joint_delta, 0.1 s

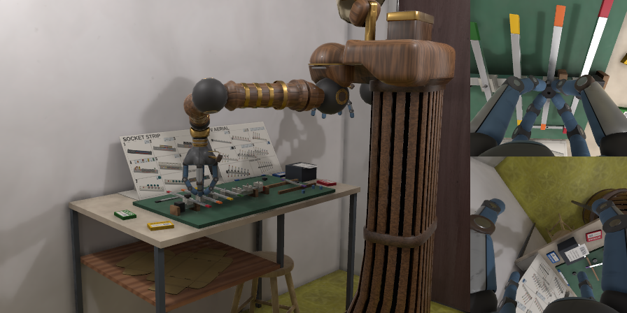R joints 102 116 -95 106 114 -79 -89, 450 -678 318, 0 0 -100, 0 100 0, 195, tips 0 -110 179, 109 0 179, 0 109 179, -109 0 179. L joints 64 93 -106 118 85 -75 -3, 580 323 87, 0 0 -100, -54 84 0, 21, tips 0 21 178, 20 0 178, -1 -20 177, -20 1 177. Torso joints 343. Base. Camera -612 1918 573, 53 -83 -17, -84 -54 0

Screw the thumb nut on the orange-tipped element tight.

R501503504498504496498500 L498512500500512505265485t500489494i482503490m502517490r518499489 T494 B500500500
